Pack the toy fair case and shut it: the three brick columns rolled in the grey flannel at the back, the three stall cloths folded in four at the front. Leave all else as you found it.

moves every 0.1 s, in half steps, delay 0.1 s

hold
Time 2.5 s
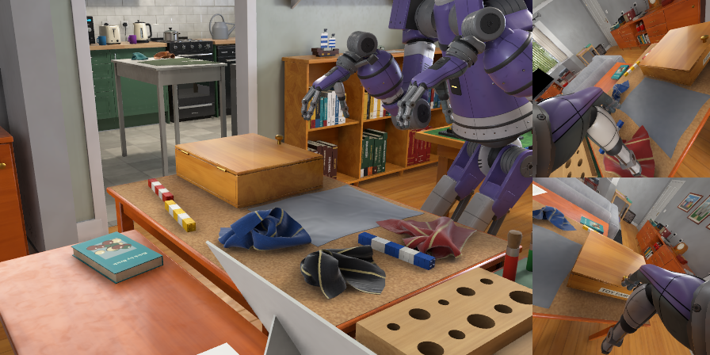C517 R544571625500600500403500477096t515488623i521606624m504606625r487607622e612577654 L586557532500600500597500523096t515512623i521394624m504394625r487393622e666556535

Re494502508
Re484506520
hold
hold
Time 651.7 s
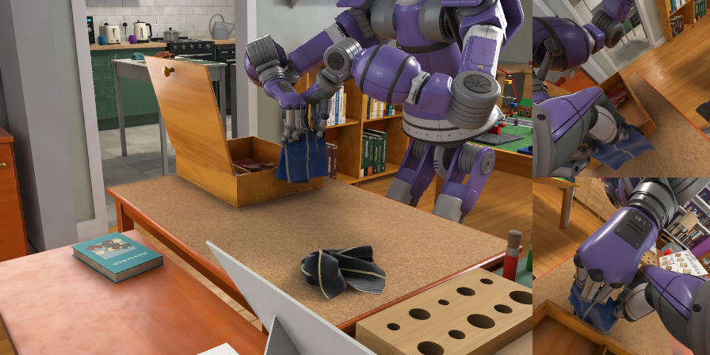C517 R516573566500600500557500418000t515537625i521552626m504552626r488547622e511546653 L531573576500600500557500418000t514464625i520449626m503450626r488452622e605545522

hold
R495500507 L495500507
R490502515 L490502515
R485504526 L485504526
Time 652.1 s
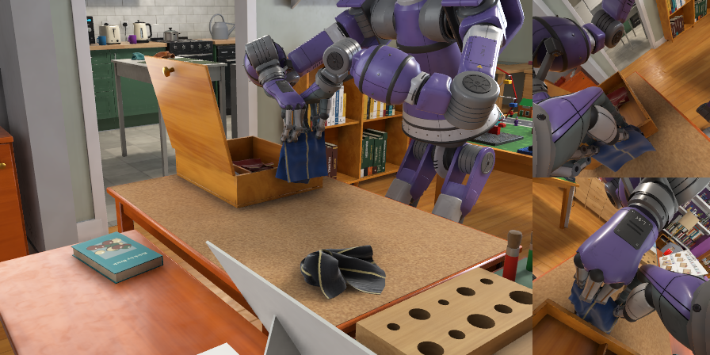C517 R515573567500600500557500418000t515537625i521552626m504552626r488547622e511546654 L530573578500600500557500418000t514464625i520449626m503450626r488452622e604545523

R480504532 L480504532
R476504535500502500500 L478504536
R476504535 L476504535
R479508534 L477506533500502500500
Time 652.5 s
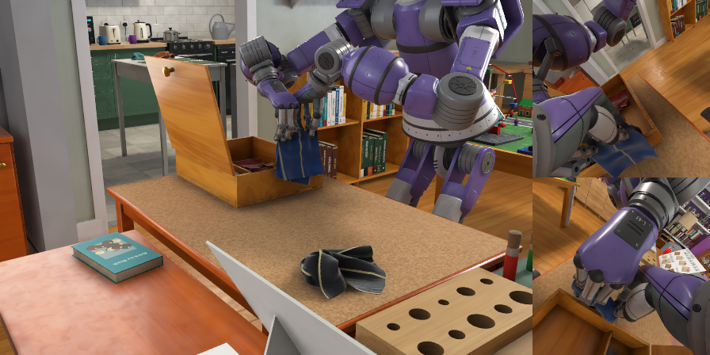C517 R510574574500600500556500417000t515537625i521552626m504552626r488547622e510546661 L526574585500600500557500418000t514464625i520449626m503450626r488452622e598546527

R479508534 L480508532
R479510531 L480512532
R480514530 L480514530
R481518528 L482518529
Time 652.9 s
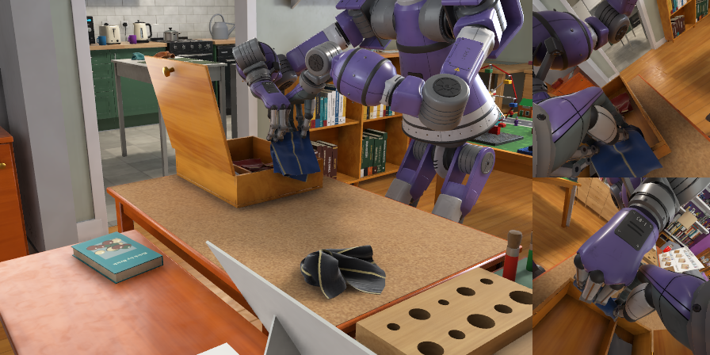C517 R506576581500600500556500417000t515537625i521552626m504552626r488547622e510547667 L522576591501600500556500417000t514464625i520449626m503450626r488452622e592548532

R482518526 L482518526
R482518526 L482518526
R482518526 L482518526
R483518525 L485520526
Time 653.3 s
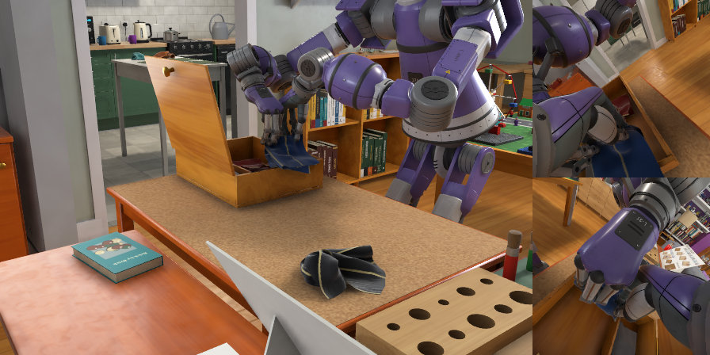C517 R502580586500600500556500417000t515537625i521552626m504552626r488547622e511547671 L518580597501600500556500417000t514464625i520449626m503450626r488453622e589549536

R484522523 L484520523
R485524521 L485522521
R486524520 L488524518
R488524518 L490524518
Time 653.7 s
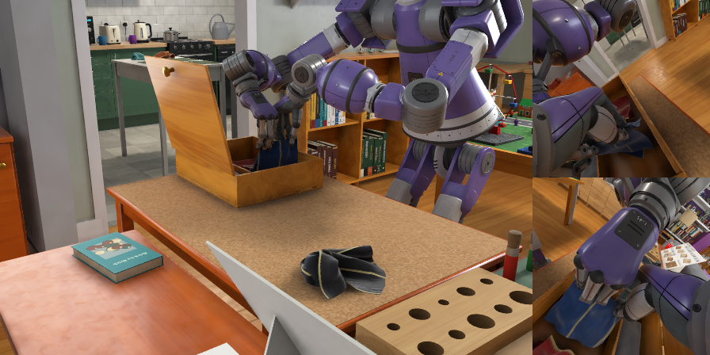C517 R499585591500600500556500417000t515537625i521552626m504552626r488547622e512548675 L515585601501600500556500417000t514464625i520449626m503450626r488453622e586551540

R489524517 L489524517
R490524515 L489524517
R490526515 L490526515
R491526513 L492526512
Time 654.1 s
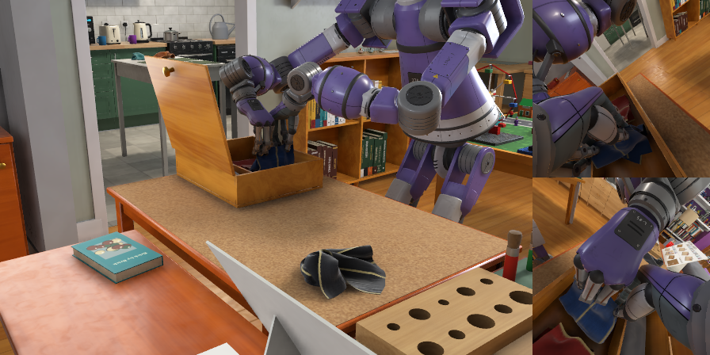C517 R497590594500600500556500417000t515537625i521552626m504552626r488547622e513549677 L513590605501600500556500417000t514464625i520449626m503450626r488453622e585553544

R493526510 L493526510
R495526507 L495526507
R497528505 L498528506
R497526505 L498528506
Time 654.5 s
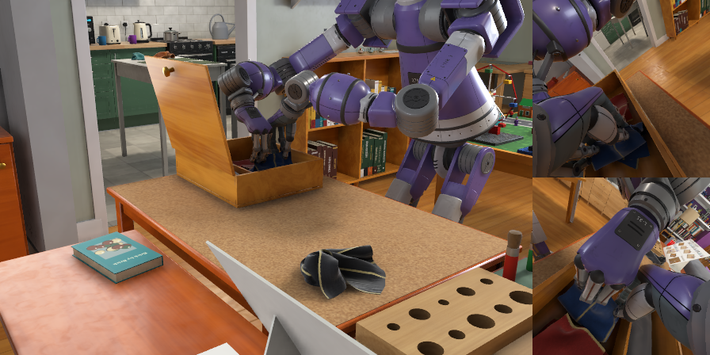C517 R496596596500600500556500417000t515537625i521552626m504552626r488547622e514551678 L512595606501600500556500417000t514464625i520449626m503450626r488453622e585555546

R497526505 L497528505
R498526503 L498524503
R499526502 L498524503
R499524502 L499524502
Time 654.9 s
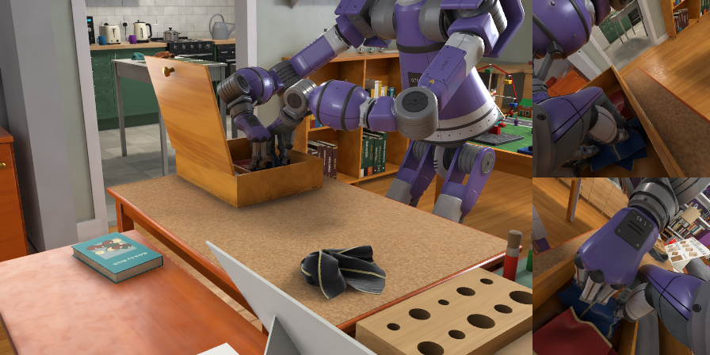C517 R495601597500600500556500417000t515537625i521552626m504552626r488547622e516552678 L511601607500600500556500417000t514464625i520449626m503450626r488453622e585557548

R499524502 L499524502
R499522502 L499522502
R499522502 L500522500
R499520502 L500520500
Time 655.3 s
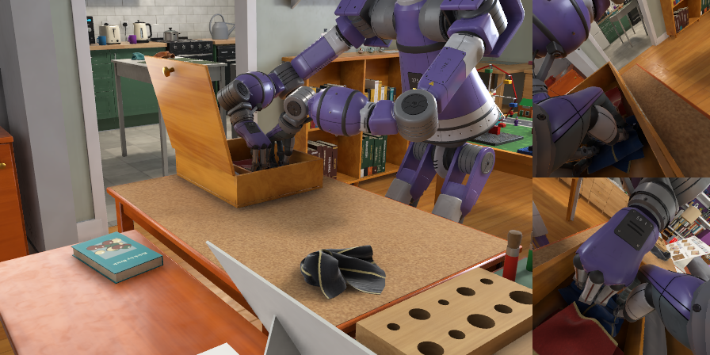C517 R495606597500600500556500417000t515537625i521552626m504552626r488547622e517554677 L511605607500600500556500417000t514464625i520449626m503450626r488453622e586558549

R497514501 L500516500
R498508499
R498506499
hold
hold
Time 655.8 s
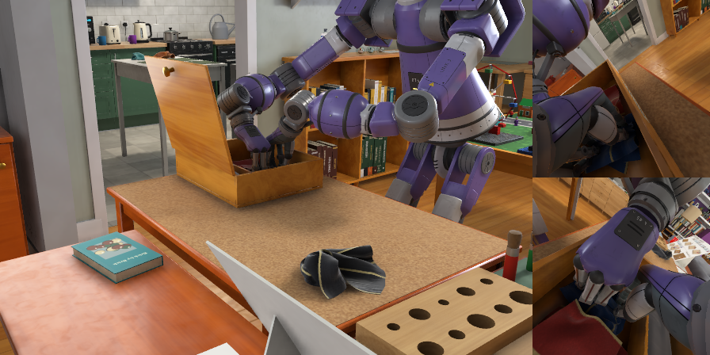C517 R495607597500600500556500417000t515537625i521552626m504552626r488547622e517554677 L511607608500600500556500417000t514464625i521449626m503450626r488453622e586559550

R498500499 L501502498
R498496499 L501496498
R498488499 L501490498
R498482499 L502484497
R499476497 L502478497
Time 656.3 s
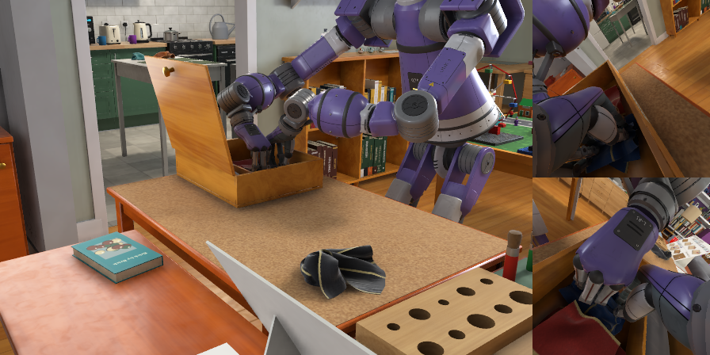C517 R495605597500600500556500417000t515537625i521552626m504552626r488547622e516553677 L511605607500600500556500417000t514464625i520449626m503450626r488453622e586558549

R501476496 L502476497
R502476494 L503478495
R503478492 L506478492
R504478491 L507476490
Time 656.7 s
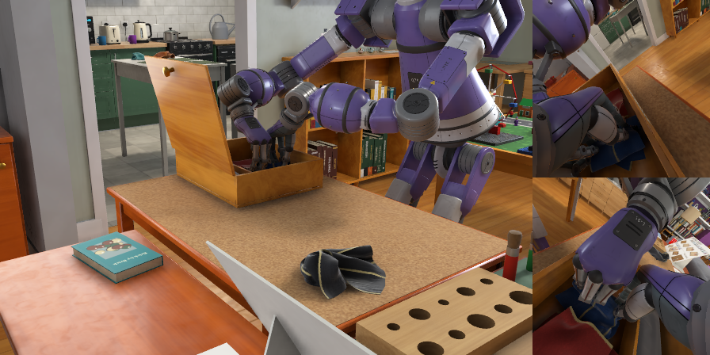C517 R496600596500600500556500417000t515537625i521552626m504552626r488547622e515552677 L512600606500600500556500417000t514464625i520449626m503450626r488453622e586557547

R508476488 L510476490
R509476487 L510478490
R508478488 L511478488
R506478487 L509478487
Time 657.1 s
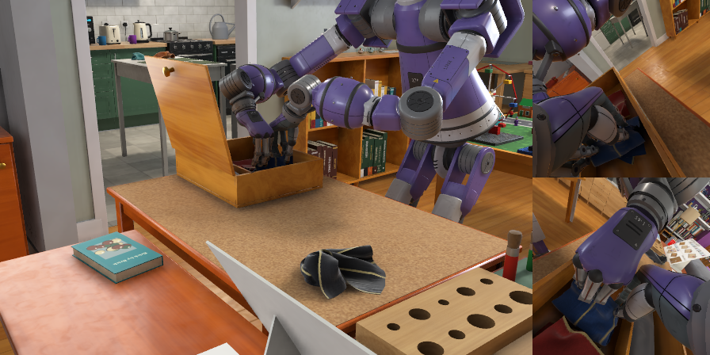C517 R497595593500600500556500417000t515537625i521552626m504552626r488547622e515551676 L513595604500600500556500417000t514464625i520449626m503450626r488452622e587555544

R506476487 L508478488e504488481
R507478486 L509480487
R509480487e493490493 L509480487
R511480483 L511480483
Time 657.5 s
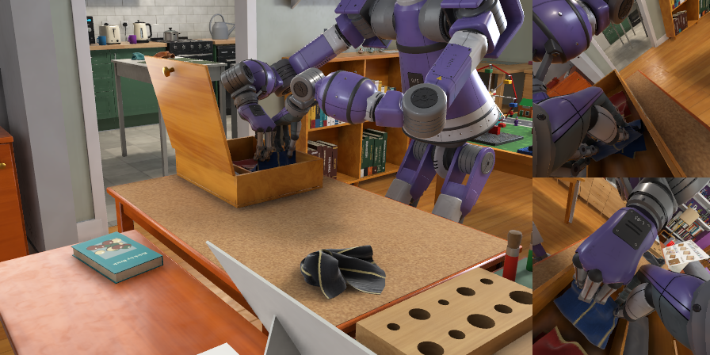C517 R499591591500600500556500417000t515537625i521552626m504552626r488547622e513550675 L515591601500600500556500417000t514464625i520449626m503450626r488452622e588553541

R511482483 L511480483
R511484483 L513484485
R510482482 L511482483
R510482482 L511484483
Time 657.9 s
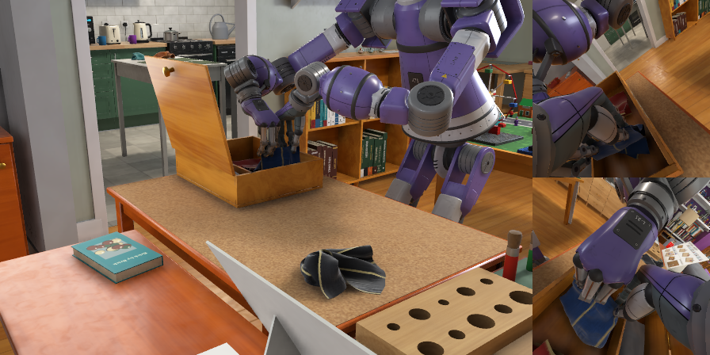C517 R501587587500600500556500417000t515537625i521552626m504552626r488547622e512549672 L517587598500600500556500417000t514464625i520449626m503450626r488452622e590552537

R511482483 L511482483
R511484483 L512484482
R511486483 L511484483
R510486482 L511488483
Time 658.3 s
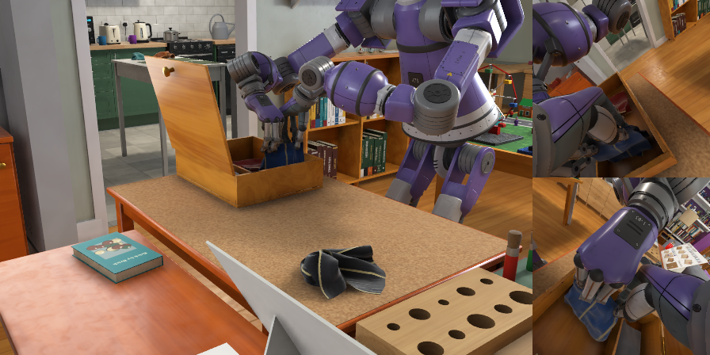C517 R504584584500600500556500417000t515537625i521552626m504552626r488547622e512549670 L520584594500600500556500417000t514464625i520449626m503450626r488452622e592550534

R510488482 L511490483
R511488483 L513488485
R511490483 L513488485
R509490487 L509492487
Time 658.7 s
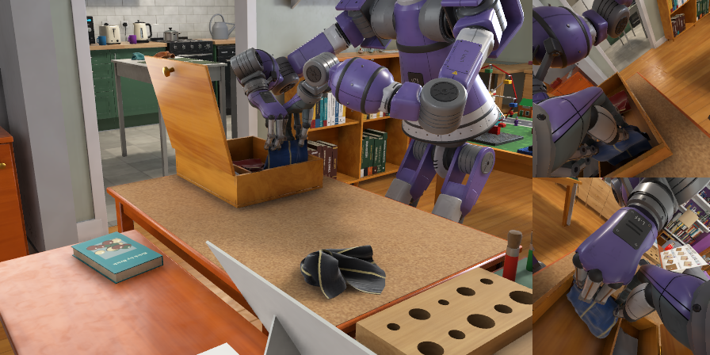C517 R506581580500600500556500417000t515537625i521552626m504552626r488547622e512548666 L522581591500600500556500417000t514464625i520449626m503450626r488452622e594549532

R504494491 L506496492
L503496495
hold
R500500500
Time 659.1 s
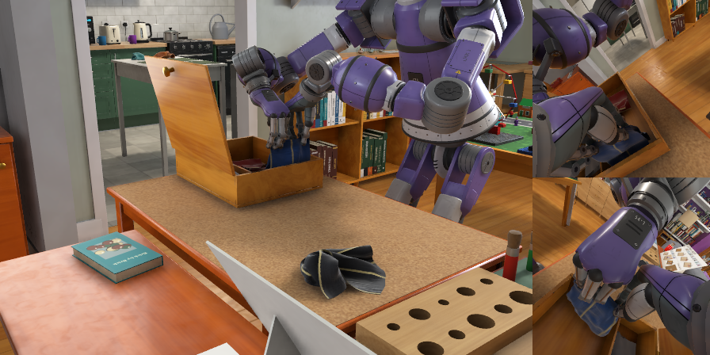C517 R507580579500600500556500417000t515537625i521552626m504552626r488547622e511548665 L523580589500600500556500417000t514464625i520449626m503450626r488452622e595549531

hold
hold
hold
hold
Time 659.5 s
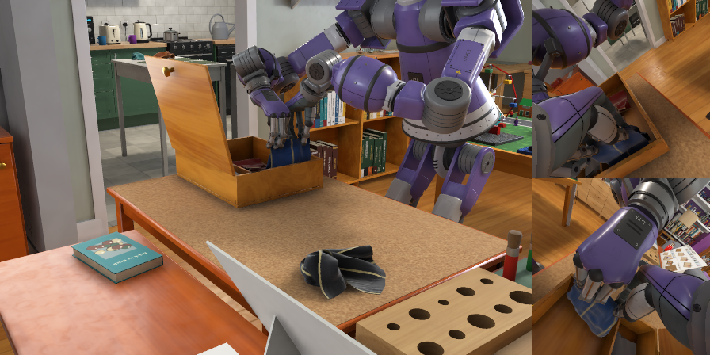C517 R507580579500600500556500417000t515537625i521552626m504552626r488547622e511548665 L523580589500600500556500417000t514464625i520449626m503450626r488452622e595549531

hold
hold
hold
hold
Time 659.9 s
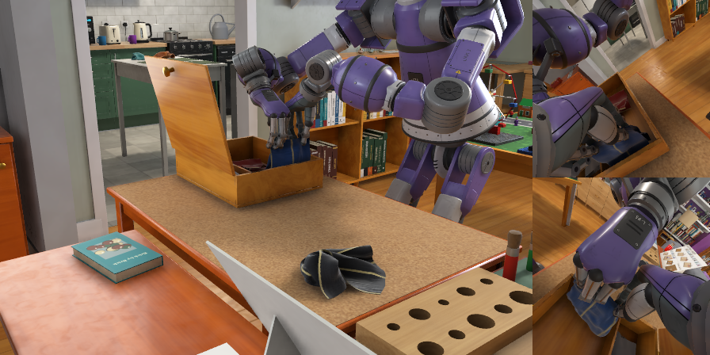C517 R507580579500600500556500417000t515537625i521552626m504552626r488547622e511548665 L523580590500600500556500417000t514464625i520449626m503450626r488452622e595549531

hold
hold
R500504500 L500506500
R501508498 L501510498
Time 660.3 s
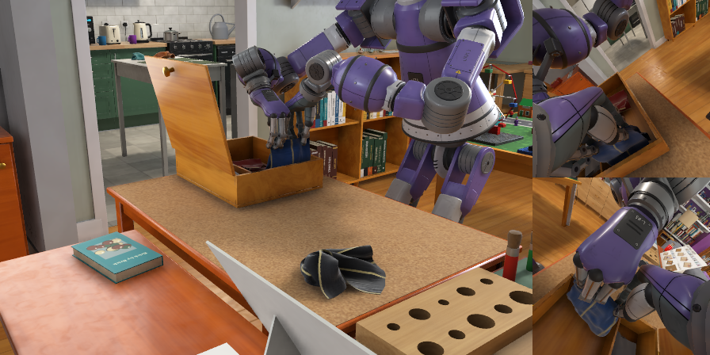C517 R507581579500600500556500417000t515537625i521552626m504552626r488547622e511548665 L523581589500600500556500417000t514464625i520449626m503450626r488452622e595549531

R502514497 L501516498
R502518497 L502518497499498502500
R501520498 L502520497
R501520498 L501520498
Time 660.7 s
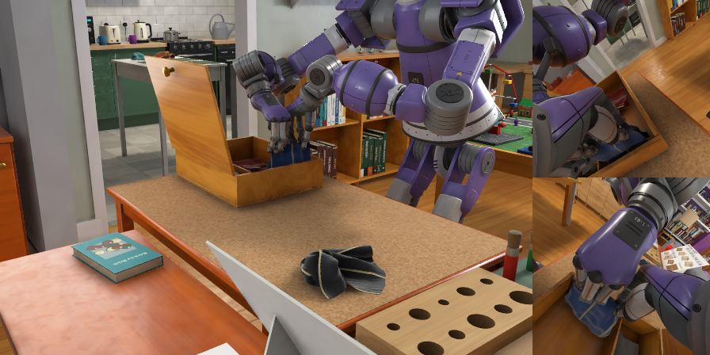C517 R507584579500600500556500417000t515537625i521552626m504552626r488547622e512550665 L523584589500600500556500417000t514464625i520449626m503450626r488452622e597550531

R499518502 L498518503
R495518507 L495516507
R492514512 L492514512
R491512513 L491514513
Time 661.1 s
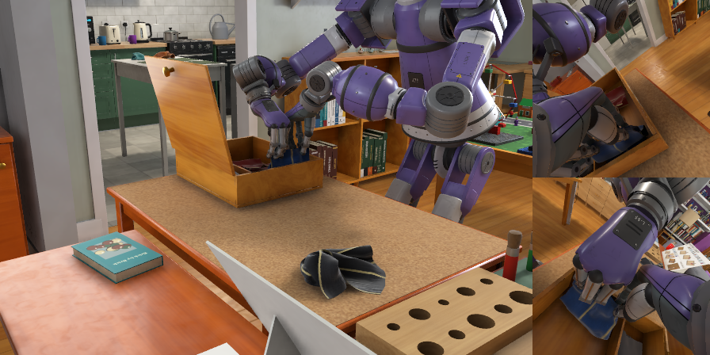C517 R507588580500600500556500417000t515537625i521552626m504552626r488547622e513551666 L522588590500600500556500417000t514464625i520449626m503450626r488453622e597552533

R491512513 L491512513
R490514515 L490512515
R489514517 L489512517
R488512518 L489514517
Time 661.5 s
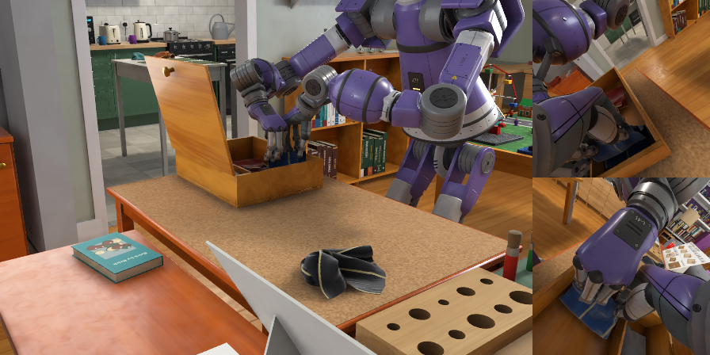C517 R505590583500600500556500417000t515537625i521552626m504552626r488547622e514551669 L520590593500600500556500417000t514464625i520449626m503450626r488453622e594553535

R488514518 L489514519
R488514518 L488514518
R488514518 L488514518
R488514518 L488514518
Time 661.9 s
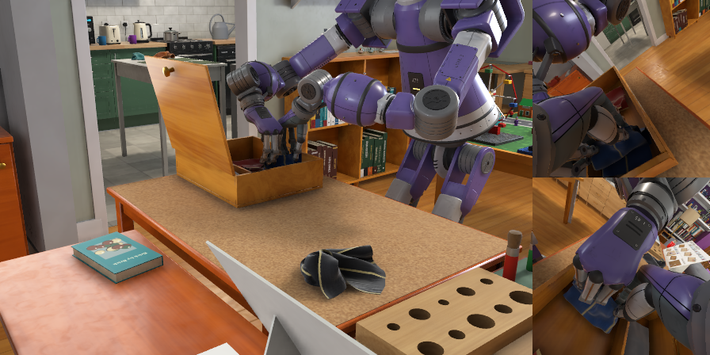C517 R502593586500600500556500417000t515537625i521552626m504552626r488547622e514552672 L518593597500600500556500417000t514464625i520449626m503450626r488453622e592554538

R488516518 L490514518
R489514517 L489514517
R489516517 L489516517
R489518517 L489518517
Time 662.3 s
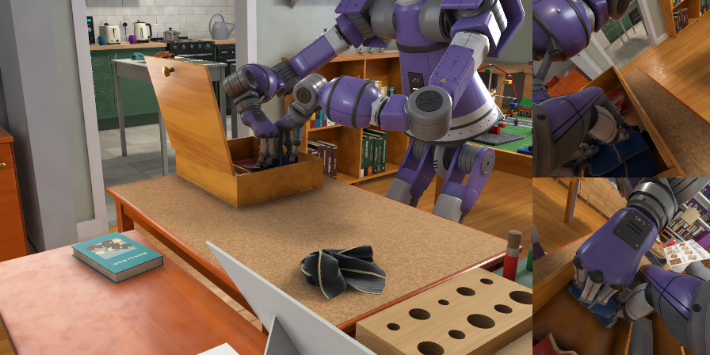C517 R500596590500600500556500417000t515537625i521552626m504552626r488547622e515552674 L515596600500600500556500417000t514464625i520449626m503450626r488453622e590555542

R489518517 L489518517
R490516515 L490518515
R490516515 L489516517
R490518515 L490516515
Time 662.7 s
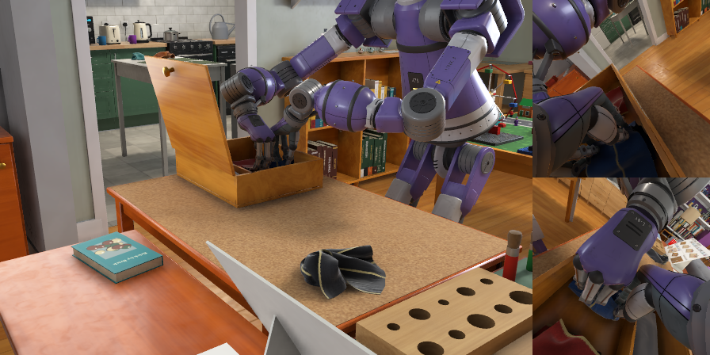C517 R498600593500600500556500417000t515537625i521552626m504552626r488547622e515552676 L513600604500600500556500417000t514464625i520449626m503450626r488453622e588557545

R490518515 L490516515
R491516513 L491518513
R491516513 L492518512
R492516512 L492516512
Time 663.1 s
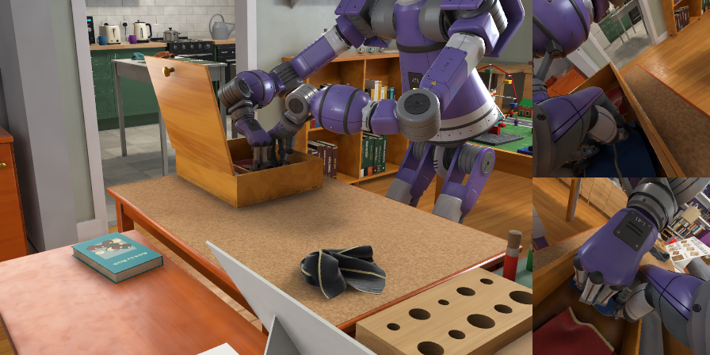C517 R496603596500600500556500417000t515537625i521552626m504552626r488547622e516553677 L511604606500600500556500417000t514463625i521449626m503450626r488453622e586558548

R492516512 L494516513
R492516512 L495516511
R494514508 L494512508
R495510507 L495510507
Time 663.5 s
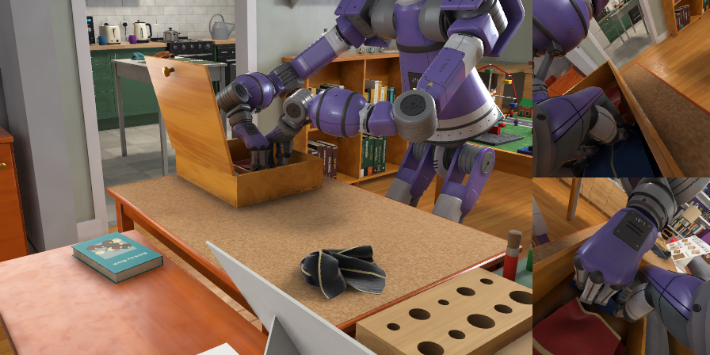C517 R494606598500600500556500417000t515537625i521552626m504552626r488547622e517553678 L510607609500600500556500417000t514462625i521449626m503450626r488453622e585558551

R496506502
hold
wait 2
R498500503 L499500502
R497502505 L498500503
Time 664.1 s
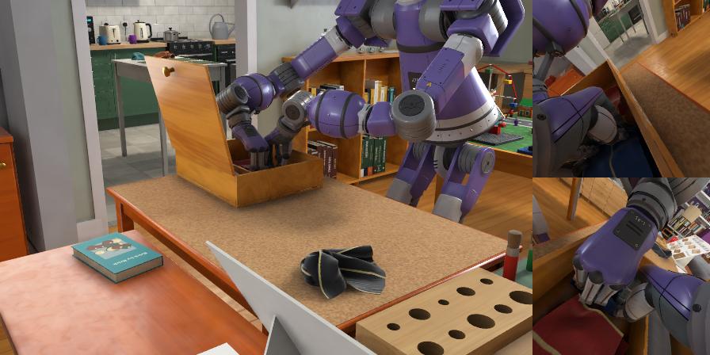C517 R494607599500600500556500417000t515537625i521552626m504552626r488547622e517553678 L509607609500600500556500417000t514462625i521449626m503450626r488453622e585559551

R495502507 L498502506501502498500
R495502507 L498502506
hold
L499500502
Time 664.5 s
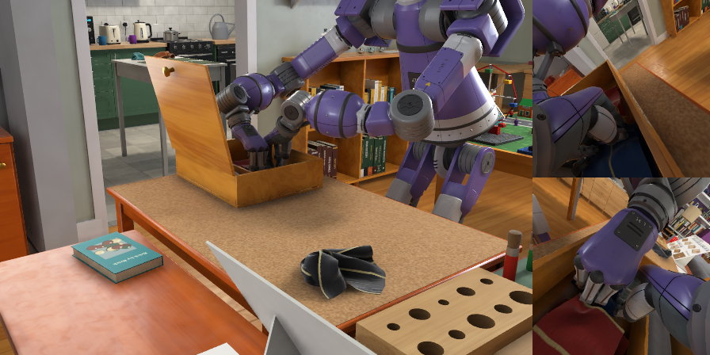C517 R493607600500600500556500417000t515537625i521552626m504552626r488547622e517553679 L509607610500600500556500417000t514462625i521449626m503450626r488452622e584558552

hold
hold
R497500501t503528488i499483493m500492496r499501500 L499500502t505472488i499516493m502508495r500499500
R496498502t501515494i500494497m500500498r499507500 L498498503t503485494i500504497m501500497r499493500
R495498504t501500498i501506499m500508499r499513500 L498498506t502501498i501491500m501490499r500488500
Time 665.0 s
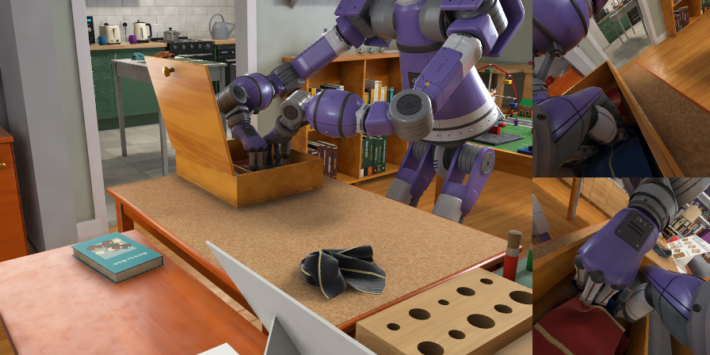C517 R493607600500600500556500417000t514537625i518553626m504552625r487549622e517553679 L508607610500600500556500417000t513462625i519448626m503449626r487451622e584558553

R496498502t501494500i502513501m500511500r500511500 L498498506t502507500i502489500m501488500
R496498502t500491500i501511499m500510500r501509500 L498498503t502510500i501489499m501489500r501491500
R498496503t500492501m500505501r501505500 L496496502t500508501i500494499m500494500r500494500
R498496503t500497500i501501499 L498496503t500503501i500498500m500499500
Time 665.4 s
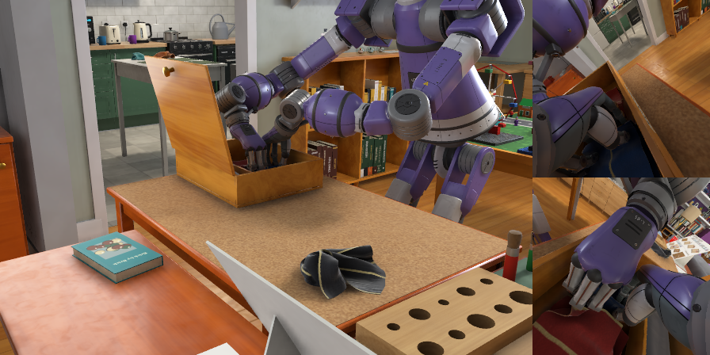C517 R492607601500600500556500417018t515531624i521564625m504563625r488561621e516553679 L508607611500600500556500417017t515469624i521437625m504437625r488438622e583558553

R498498503i500499500 L497496505499498502500
Lt500499500
L499500502500500500500i500501500
hold
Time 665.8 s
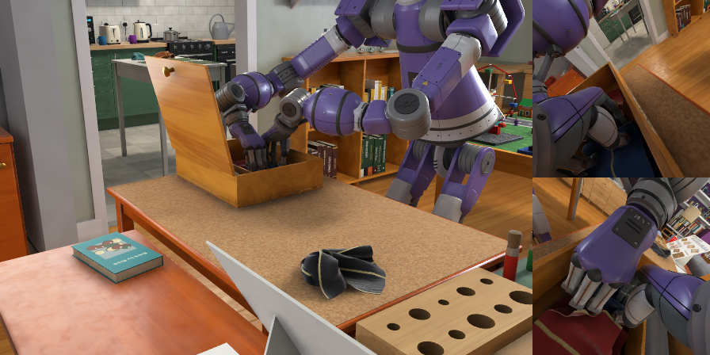C517 R492606601500600500556500417018t515530624i521563625m504563626r488563621e516553679 L508606612500600500556500417017t515469624i521437625m504437625r487437622e583558554

hold
R500496500 L500496500
R501492503 L499492502
R499488504 L499488502
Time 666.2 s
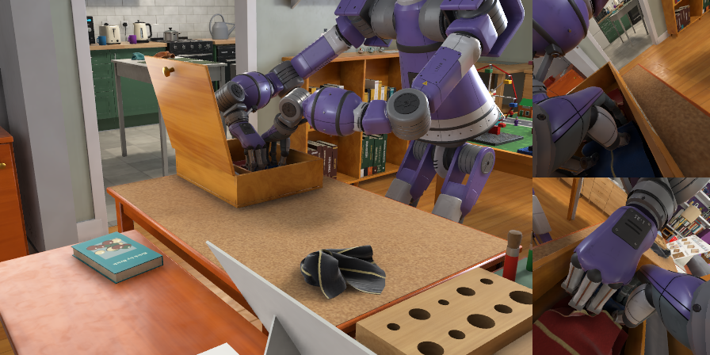C517 R492605601500600500556500417017t515530624i521563625m504563626r488563621e516552680 L508606612500600500556500417017t515469624i521437625m504437625r487437622e582558553

R499486504 L498484503
R498480503498500499500 L498480503
R499474502 L499474502
R500466500 L500466500
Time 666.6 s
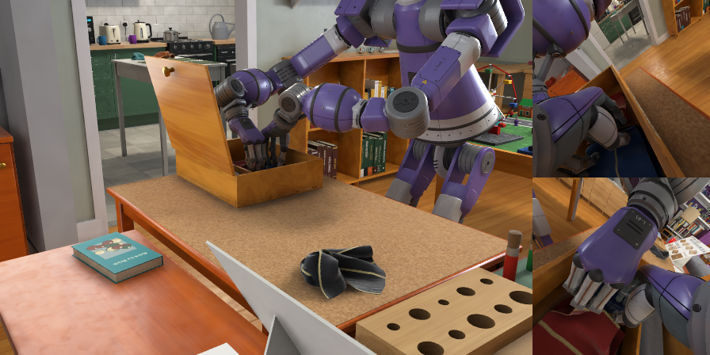C517 R491601602500600499556499417017t515530624i521563625m504563626r488563621e516551681 L507601613500600500556500417017t515469624i521437625m504437625r487436622e581557553

R501460498 L501458498
R500454500 L501456498
R500454500 L502456497
R500458500 L506458487
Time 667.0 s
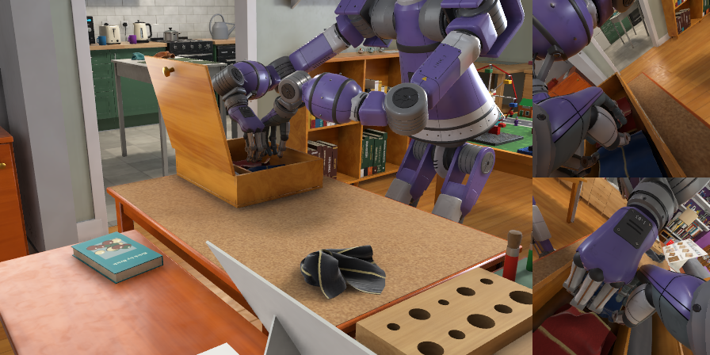C517 R492593602500600499556499417017t515530624i521563625m504563626r488563621e514548682 L508593612500600500556500417017t515469624i521437625m504437625r487436622e580554551

R501460498500502500500e489482505 L511460476e504484469
R500466500e488482507 L521464459500498500500
R500470500500504500500 L529468447500496500500
R500472500500504500500 L535472439501496498500
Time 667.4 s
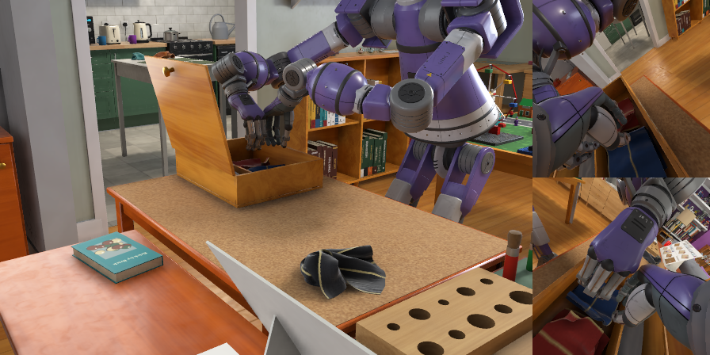C517 R492585602500600499555499416017t515530624i521563625m504563626r488563621e512545683 L512585605499600500557500418017t515469624i521437625m504437625r487436622e583551543

R499472502501504498500 L537474436501496498500
R499472502501504498500 L536474433500496500500
R499472502500504500500 L536474433500496500500
R499474502500504500500 L535474434501496498500
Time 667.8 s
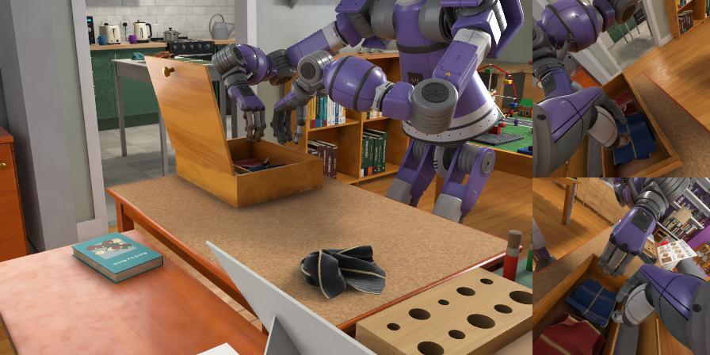C517 R491579602500600500552500415017t515530624i521563625m504563626r488563621e511543684 L519579591499600500560501420017t515469624i521437625m504437625r487436622e593550533

R499474502500504500500 L536474433499496497500
R500474500500504500500 L536474433498496499500
R500474500500504500500 L534474436500496500500
R499478502500504500500 L530478445
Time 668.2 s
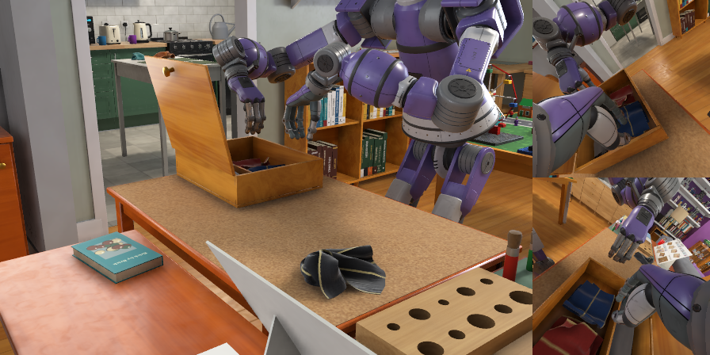C517 R491574602500600500550500413017t515530624i521563625m504563626r488563621e510542685 L526574578500600500562500422017t515469624i521437625m504437625r487436622e602547525

R499484502 L522486461500498500500
L511494481
R500498500
hold
